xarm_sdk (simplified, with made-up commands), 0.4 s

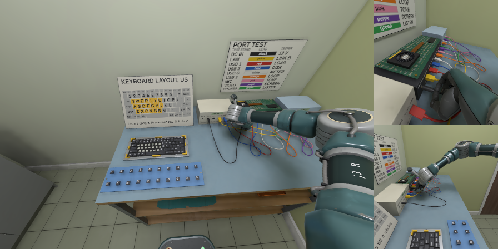R 654 -367 35, 47 -2 -88, -5 -100 -1, 0, tips 18 40 104, 19 54 106, 6 43 72, -10 40 64, -21 39 58. Base. Head -4 45. Camera 135 -10 571, 70 -5 -71, -7 -100 0
arm.set_servo_cartesian([653.8, -367.1, 34.6, -179.6, -28.3, -3.3])
arm.set_gripper_position(0)
arm.move_thumb(18.5, 39.8, 104.3)
arm.move_index(19.2, 53.7, 105.5)
arm.move_middle(6.4, 43.2, 71.9)
arm.move_ring(-9.9, 40.2, 64.1)
arm.move_little(-21.4, 39.2, 58.1)
base.move(0.0, 0.0, 0.0)
head.move(-4.0, 45.0)

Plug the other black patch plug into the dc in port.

arm.set_servo_cartesian([654.1, -367.2, 34.8, -179.6, -28.3, -3.3])
arm.move_thumb(18.8, 44.5, 102.6)
arm.move_index(20.6, 47.7, 104.6)
arm.move_middle(6.4, 43.2, 67.3)
arm.move_ring(-9.9, 40.4, 59.9)
arm.move_little(-21.0, 39.4, 54.1)
base.move(0.0, 0.1, 0.0)
